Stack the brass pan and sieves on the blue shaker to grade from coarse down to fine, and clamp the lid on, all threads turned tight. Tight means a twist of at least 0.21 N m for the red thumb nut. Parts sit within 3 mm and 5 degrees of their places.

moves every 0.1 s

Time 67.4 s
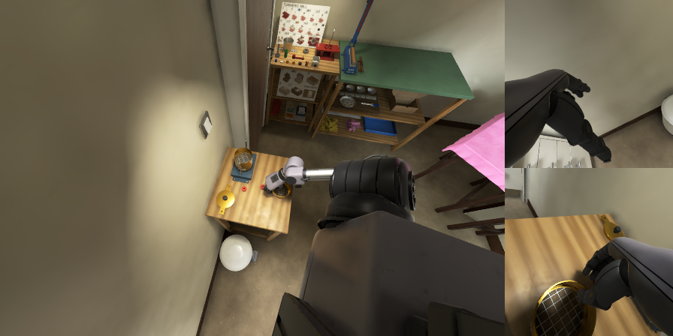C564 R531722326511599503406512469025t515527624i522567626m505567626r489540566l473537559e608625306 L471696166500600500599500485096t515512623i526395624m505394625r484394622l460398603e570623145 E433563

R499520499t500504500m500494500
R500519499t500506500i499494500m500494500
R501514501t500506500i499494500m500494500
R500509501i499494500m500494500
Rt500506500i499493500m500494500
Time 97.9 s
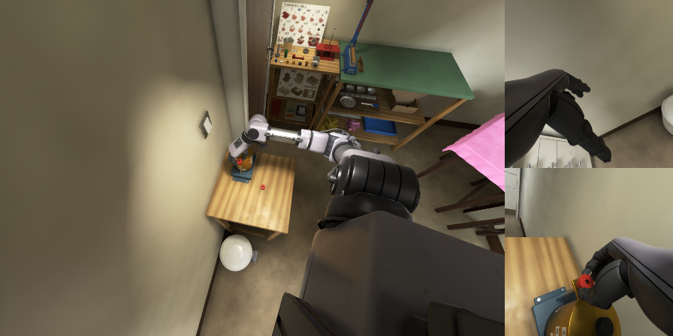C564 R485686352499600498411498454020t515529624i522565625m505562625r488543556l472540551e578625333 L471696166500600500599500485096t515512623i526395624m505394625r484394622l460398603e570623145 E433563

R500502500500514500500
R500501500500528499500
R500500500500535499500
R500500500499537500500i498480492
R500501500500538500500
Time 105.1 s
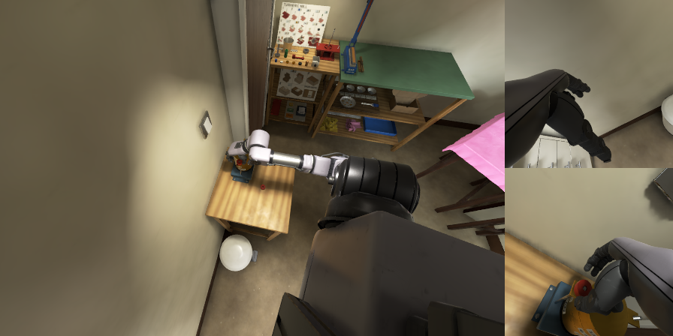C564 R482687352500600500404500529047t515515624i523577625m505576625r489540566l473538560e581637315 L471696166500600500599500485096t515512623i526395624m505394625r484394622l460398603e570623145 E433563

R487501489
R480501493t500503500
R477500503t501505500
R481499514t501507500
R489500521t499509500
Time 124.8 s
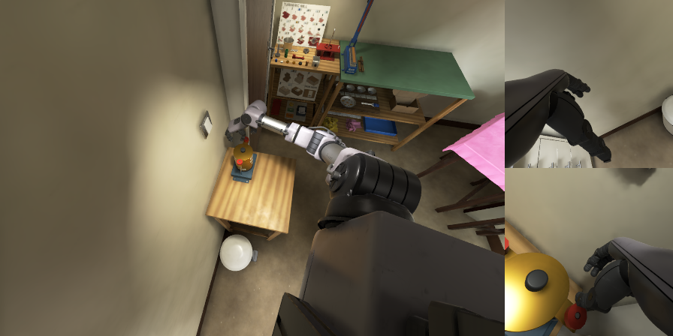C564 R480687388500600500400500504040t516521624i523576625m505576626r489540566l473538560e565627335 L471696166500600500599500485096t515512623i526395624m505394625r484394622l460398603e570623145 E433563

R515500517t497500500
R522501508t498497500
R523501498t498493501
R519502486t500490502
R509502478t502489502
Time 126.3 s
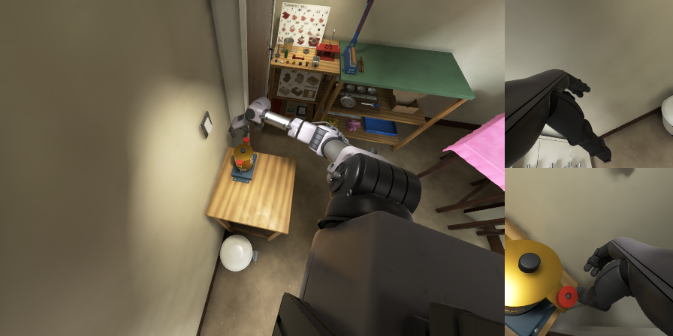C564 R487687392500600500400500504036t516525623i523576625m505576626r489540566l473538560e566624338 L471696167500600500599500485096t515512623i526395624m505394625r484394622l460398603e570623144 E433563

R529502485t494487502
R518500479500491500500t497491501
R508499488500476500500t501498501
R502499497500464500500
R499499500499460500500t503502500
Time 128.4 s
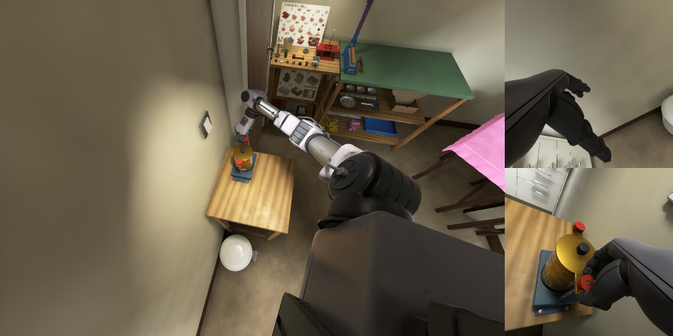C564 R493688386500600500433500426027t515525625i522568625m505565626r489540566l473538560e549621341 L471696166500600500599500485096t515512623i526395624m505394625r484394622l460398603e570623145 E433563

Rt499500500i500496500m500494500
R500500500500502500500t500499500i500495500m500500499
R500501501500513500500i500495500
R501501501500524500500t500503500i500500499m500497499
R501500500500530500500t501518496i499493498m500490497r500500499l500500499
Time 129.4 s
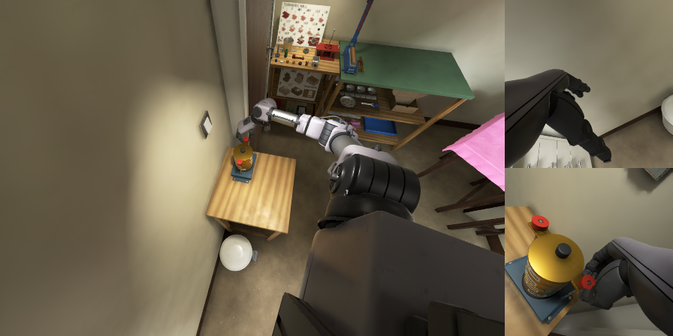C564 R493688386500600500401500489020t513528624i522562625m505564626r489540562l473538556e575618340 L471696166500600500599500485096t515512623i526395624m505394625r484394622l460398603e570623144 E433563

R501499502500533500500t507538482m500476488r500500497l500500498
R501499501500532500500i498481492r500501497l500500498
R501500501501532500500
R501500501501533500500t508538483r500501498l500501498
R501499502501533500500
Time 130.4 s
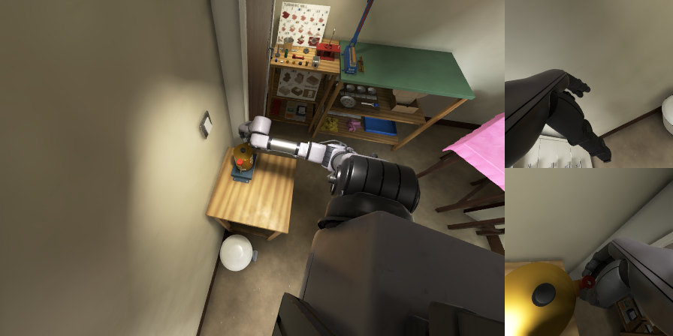C564 R492688386499600499442500582019t512529624i522562625m505564626r488542556l472539551e578632325 L471696166500600500599500485096t515512623i526395624m505394625r484394622l460398603e570623145 E433563

hold
hold
R503500501500518499500
R503500501500532499500
R503499500500526499500
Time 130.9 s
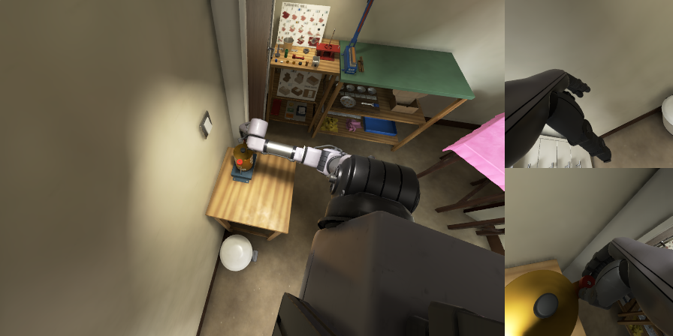C564 R492688386499600499461500592019t513529624i522562625m505564626r488543555l472540551e573637321 L471696166500600500599500485096t515512623i526395624m505394625r484394622l460398603e570623145 E433563

hold
R504500500t511537483i499482493m500473486
hold
R504499500500502499500t508529489i499487495m500479490
Rt503510498i500495499m500493498
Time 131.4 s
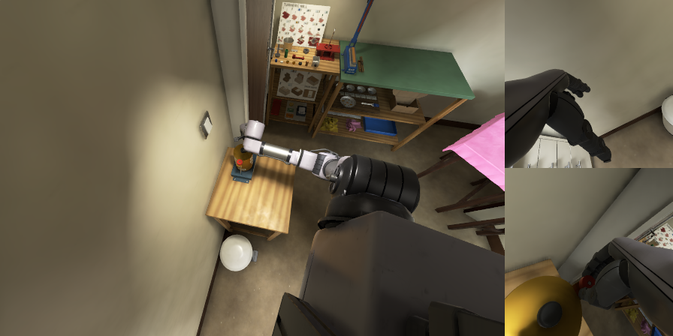C564 R492688386499600500470500595019t513529624i522562625m505565626r488543555l472540551e571639320 L471696166500600500599500485096t515512623i526395624m505394625r484394622l460398603e570623145 E433563

Rt499500500i500501500m500501500
R504499500t500499500
R504499500i500500499
Rt500499499i500500499m500499499
Rt500497499i500501499m500501499
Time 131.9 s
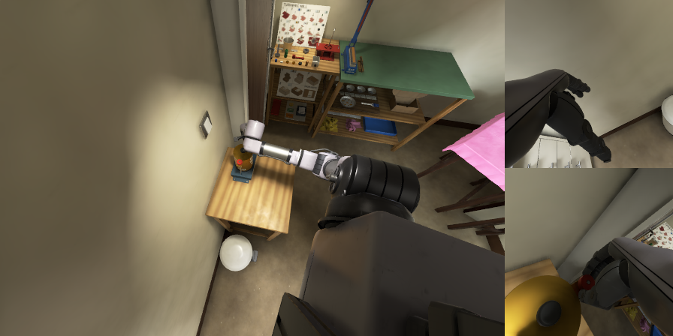C564 R492688386499600500471500596025t513527624i522566625m505568627r488543555l472540551e571639320 L471696166500600500599500485096t515512623i526395624m505394625r484394622l460398603e570623145 E433563

R502498500t501494500i500505500m500505499r500499503l500499502
R502495500t501492500i501510500m500508498r500499505l500498505
R501489500t502492501i501513500m500509499r500499506l501498506
R500483499i501508500m500505500r500499505l500499505
R499482495500496499500i500502500r500499505l500500504
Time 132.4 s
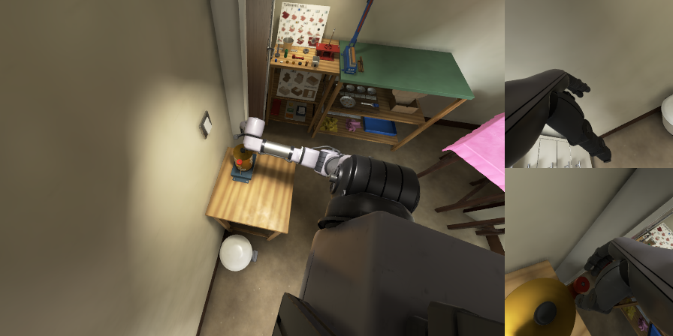C564 R493682386500600500471500596046t515517624i523579625m505577625r489541562l473538557e572637322 L471696166500600500599500485096t515512623i526395624m505394625r484394622l460398603e570623145 E433563

R498483489500492499500i500498500m500499500r500499504
R497488483500488500500r500499503
R495491479500485500500
R495496476500483500500t500501500
R494497475499482500500
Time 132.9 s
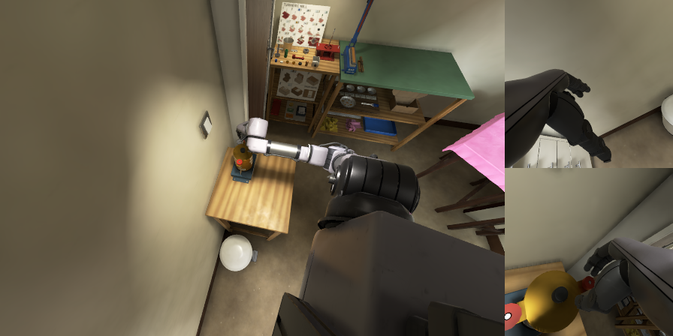C564 R491678376501600501448500585045t515517624i523577625m505576625r489540566l473538559e579633323 L471696166500600500599500485096t515512623i526395624m505394625r484394622l460398603e570623144 E433563

R494499474499481500500
R494499475500482500500
R495501474500482501500
R495501474499481501500
R495502474499481500500
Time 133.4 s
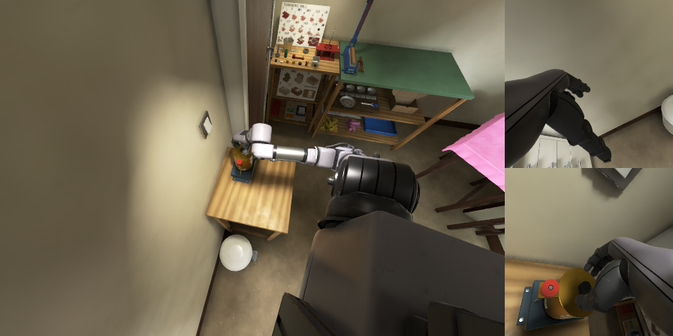C564 R488678363500600500423500564044t515517624i523577625m505576625r489540566l473538559e585631322 L471696166500600500599500485096t515512623i526395624m505394625r484394622l460398603e570623145 E433563

R494503475499482500500
R494505476499483500500
R495507479500484500500
R496513484500488500500
R498519489499493500500
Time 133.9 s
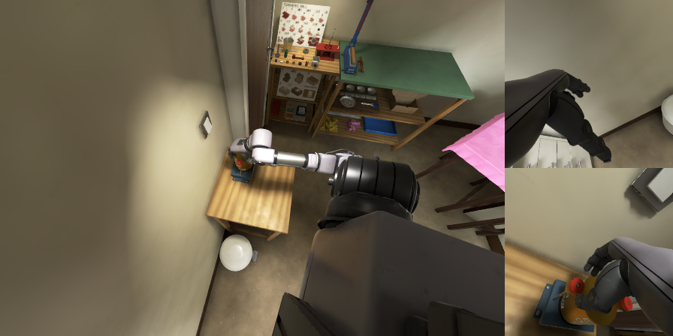C564 R485682352501600500409500541044t515517624i523577625m505576625r489540566l473538559e585634317 L471696166500600500599500485096t515512623i526395624m505394625r484394622l460398603e570623145 E433563

R499519495499497500500
R500515498500496500500
R500509500500484500500
R500504500500470500500
R500499502500462500500
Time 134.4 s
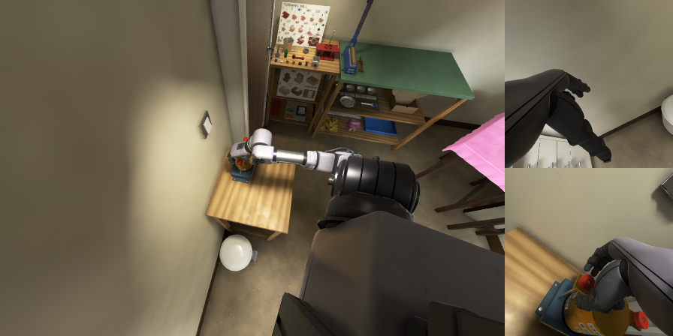C564 R485688351501600501401501512044t515517624i523577625m505576625r489540566l473538559e585634319 L471696166500600500599500485096t515512623i526395624m505394625r484394622l460398603e570623145 E433563

R500498501500460501500
R500499500499460500500
R500499500499462500500
R499498500499475501500
hold
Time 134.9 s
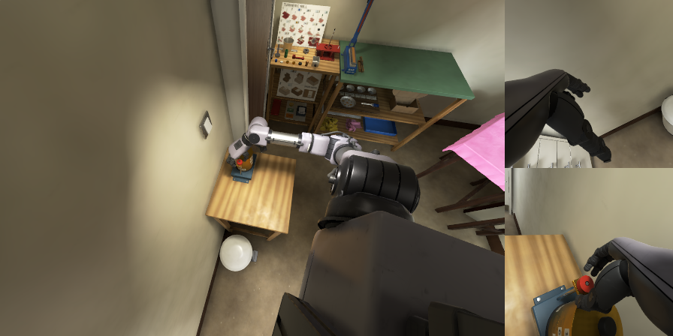C564 R485687351499600501410500457044t515517624i523577625m505576625r489540566l473538559e579627331 L471696166500600500599500485096t515512623i526395624m505394625r484394622l460398603e570623144 E433563

hold
hold
R500502501500500499500t500502500i500499500m500498500
R501503501t500505500i500496500m500495500
Rm500495500
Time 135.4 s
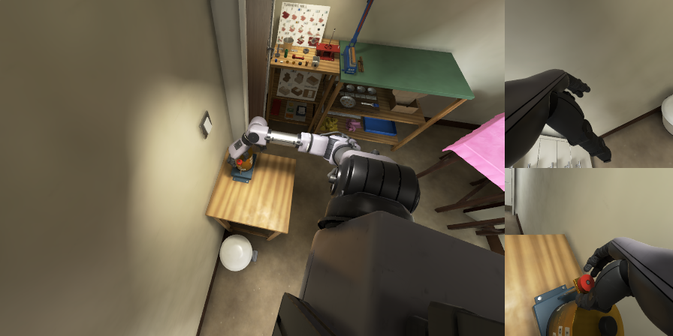C564 R485688351500600500410500457039t515520624i523575625m505573625r489540566l473538559e578627331 L471696166500600500599500485096t515512623i526395624m505394625r484394622l460398603e570623145 E433563

Rt500505500i500496500m500495500
Rt500504500i500496500m500495500
Rt500504500i500496500m500495500
Rt500504500i500496500m500495500
Rt500505500i500496500m500495500
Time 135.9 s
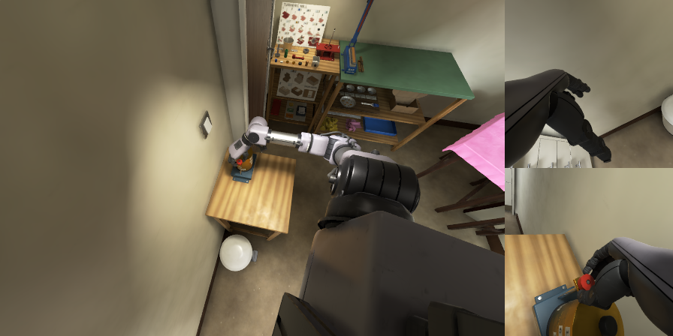C564 R485688351500600500410500457027t515526625i522569625m505567626r489540566l473538559e579627331 L471696166500600500599500485096t515512623i526395624m505394625r484394622l460398603e570623145 E433563

Rt500505500i500496500m500500499
R500500500500502500500t500500499i500496501
R500500500500511500500i500498500m500501499
R500500500500521500500t501515496i500494498m500491498r500500499l500500499
R500500500500526500500t503528491i499489496m500486496r500500497l500500497
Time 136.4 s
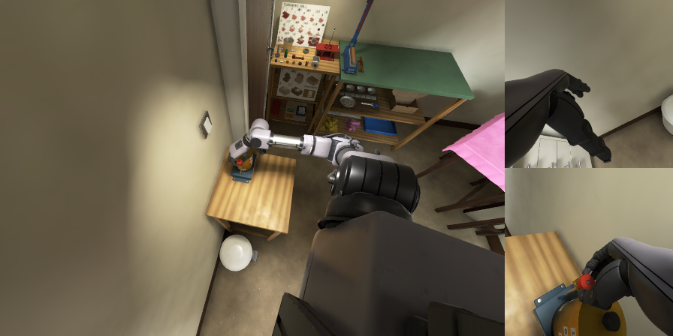C564 R485688351501600500403501475022t514528624i522566625m505566625r489540565l473538559e581627329 L471696166500600500599500485096t515512623i526395624m505394625r484394622l460398603e570623145 E433563

R500500500500527500500t502520495i499491497m500489497
R500500500500528500500t504522493i499489497m500489496r500500497
R499500500500528500500t506525491i499488496m500487495r500500497l500500498
R499500500500528500500t508529489i499486496m500485494l500500498
R500500500501526500500t509533486i499485494m500483492r500500497l500500498
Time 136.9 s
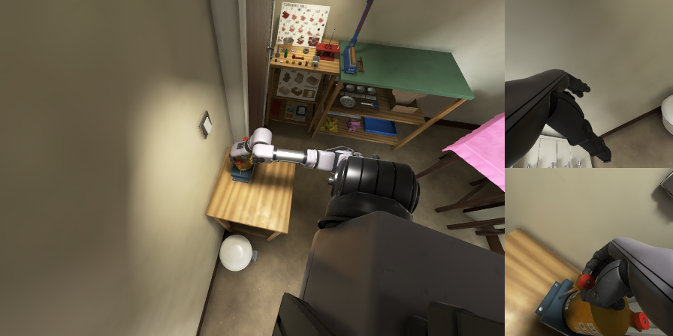C564 R485688351501600499403501523020t511530624i522565625m505565625r489540561l473538555e585633320 L471696166500600500599500485096t515512623i526395624m505394625r484394622l460398603e570623145 E433563

R500500500501517500500t510536484i499483494m500482492r500501497l500501498
Rt510538482i499482493m500481491l500501498
R500500501t511538482r500501498l500501498
R500500501500501500500r500501498l500501498
hold
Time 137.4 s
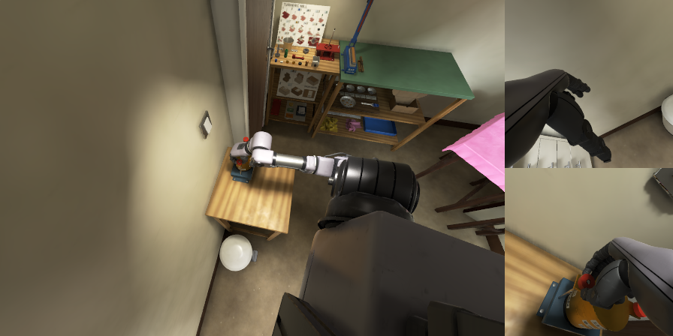C564 R485688351500600500406500533019t511530624i522565625m505565625r488542557l472539552e584636315 L471696166500600500599500485096t515512623i526395624m505394625r484394622l460398603e570623145 E433563

hold
R500500501500514500500t512538482r500501499l500501499
R500500501500527500500
R500500500500534500500
R500500500501535500500
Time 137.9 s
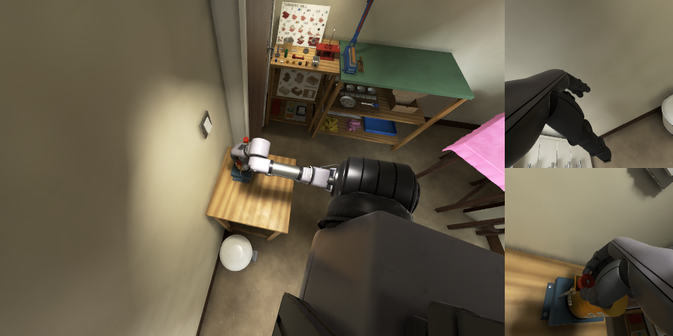C564 R485688351500600499423501563019t512530624i522565625m505564625r488543556l472541551e581643306 L471696166500600500599500485096t515512623i526395624m505394625r484394622l460398603e570623145 E433563

R500500500501535500500
R500500501500532499500t512538482
R500500501500522499500
hold
hold
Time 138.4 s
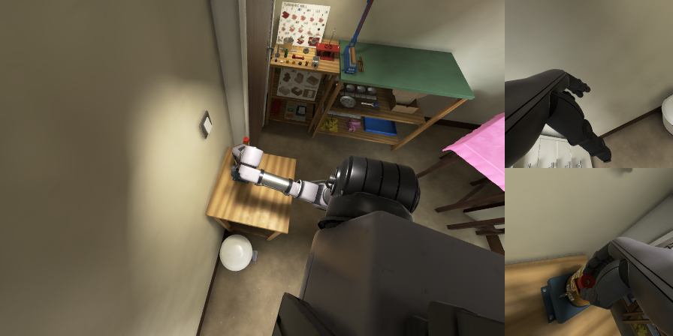C564 R485688351500600499451501587020t512530624i522565625m505564625r488543556l472541551e570650294 L471696166500600500599500485096t515512623i526395624m505394625r484394622l460398603e570623145 E433563

Rt513538481m500481490
R501500501500503500500
R501500501500516500500
R500500501500531500500
R500500500500540500500
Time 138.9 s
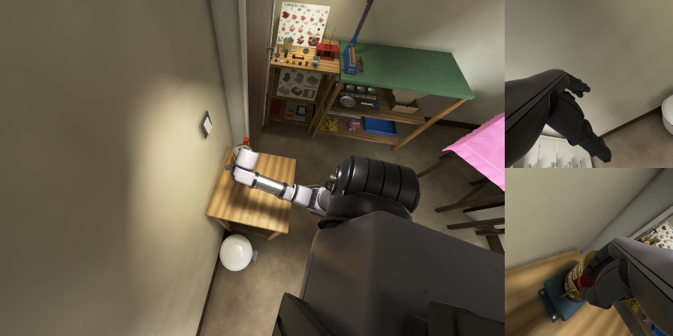C564 R485688351500600499476501597019t513530624i522565625m505564624r488543556l472541551e564652290 L471696166500600500599500485096t515512623i526395624m505394625r484394622l460398603e570623145 E433563

R500500500501538499500
R500500500501525499500
R500500500500511499500t514538481i498482494
R501500501
hold
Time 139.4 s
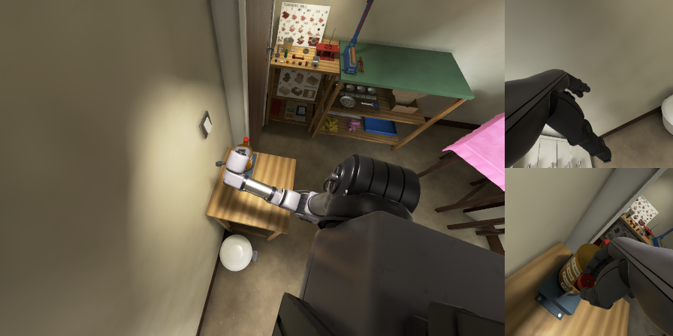C564 R485688351500600499505501600020t512530624i522565625m505564624r488543556l472541551e554654285 L471696166500600500599500485096t515512623i526395624m505394625r484394622l460398603e570623145 E433563

R501500501500504500500
R501500501500518500500
R501500501500531500500
R500500500501526500500t515539480
hold
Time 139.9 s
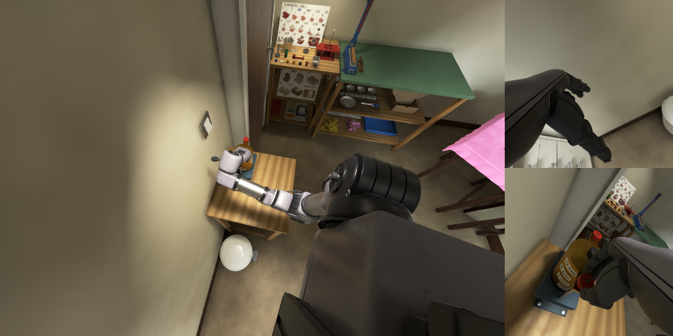C564 R485688351499600500533500594020t512530624i522565625m505564624r488543556l472541551e546654285 L471696166500600500599500485096t515512623i526395624m505394625r484394622l460398603e570623145 E433563

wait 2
R500499501t513530488i499486495m500486494
Rt505511497i499495498m500495498
Rt500499500i500501500m500501500
hold
R499499500t501500500i500501500m500501500
R499498500t501500500i500501500m500501500
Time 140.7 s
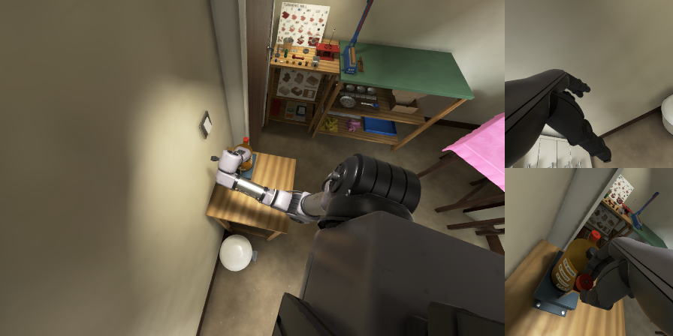C564 R485688351500600500535500594024t511527624i522567625m505565625r488543556l472541551e546654285 L471696166500600500599500485096t515512623i526395624m505394625r484394622l460398603e570623145 E433563

R499497500t501498500i500503500m500503500
R500495500t502493500i501507500m500507500r500499503l500499502
R500489500t504489499i501510500m500510500r500498506l501498505
R502483499t503491500m500509501r500497507l501497506
R507480495t502496500i500503500m500504500r500498506l501498506
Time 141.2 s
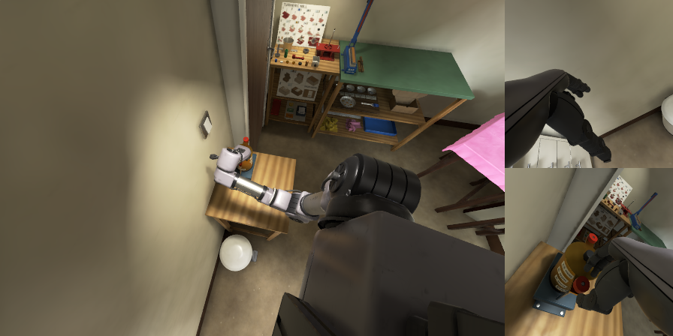C564 R485683351499600500535500594044t515518624i523577625m505575625r489541561l473538555e545654285 L471696166500600500599500485096t515512623i526395624m505394625r484394622l460398603e570623145 E433563

R516482489i500499500m500501500r500500504
R526488481r500500503l500500503
R532494476
R533499475
R530501479
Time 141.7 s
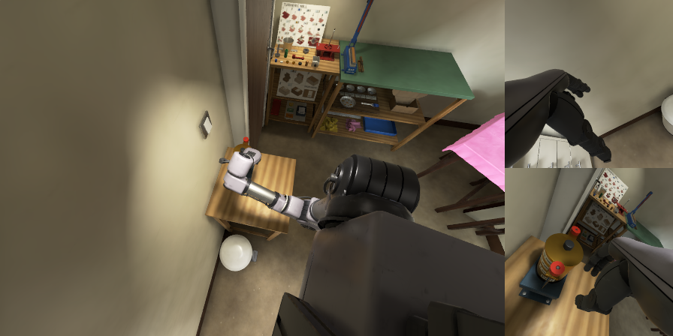C564 R498678342499600500535500594044t515517624i523576625m505576625r489540566l473537560e556655278 L471696166500600500599500485096t515512623i526395624m505394625r484394622l460398603e570623145 E433563

R522501485
R515501489
R508500494
R502500498
hold
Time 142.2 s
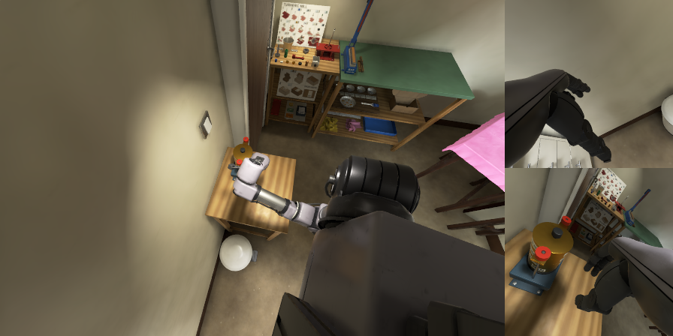C564 R505678337499600500535500594044t515517624i523576625m505576625r489540566l473537560e564654273 L471696166500600500599500485096t515512623i526395624m505394625r484394622l460398603e570623145 E433563

hold
hold
hold
hold
hold
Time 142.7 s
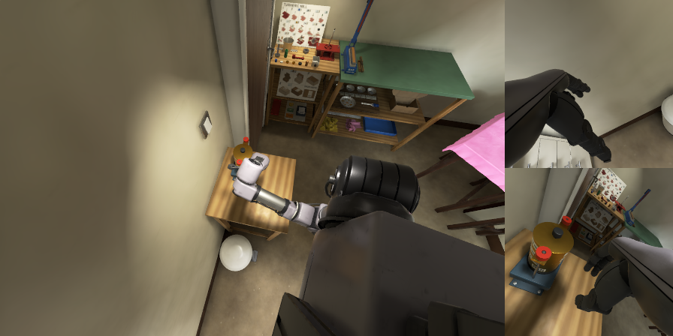C564 R505678337500600500535500594044t515517624i523576625m505576625r489540566l473537560e563654273 L471696166500600500599500485096t515512623i526395624m505394625r484394622l460398603e570623145 E433563

hold
hold
hold
hold
hold
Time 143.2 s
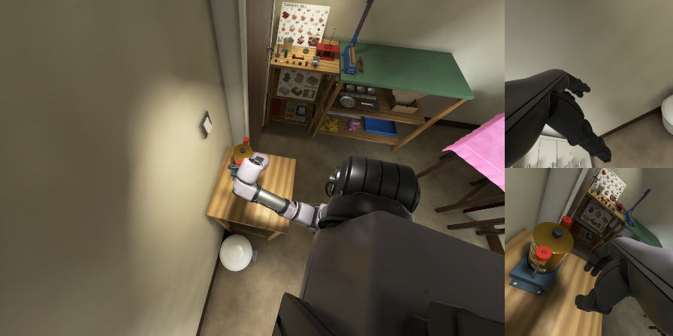C564 R505678337500600500535500594044t515517624i523576625m505576625r489540566l473537560e563654273 L471696166500600500599500485096t515512623i526395624m505394625r484394622l460398603e570623145 E433563

done
